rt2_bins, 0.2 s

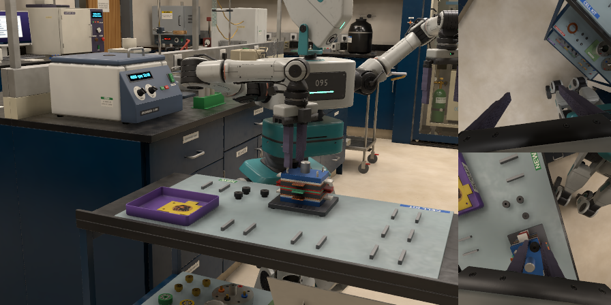R 442 -268 122, 0 0 -100, -24 97 0, 33. L 336 355 255, 0 0 -100, 0 -100 0, 128. Base. Camera 1742 -1033 521, -89 39 -24, 40 92 1

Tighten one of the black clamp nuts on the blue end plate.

0 128 128 128 128 128 191 227 128 128 128 128 128 128 0 128 128 128
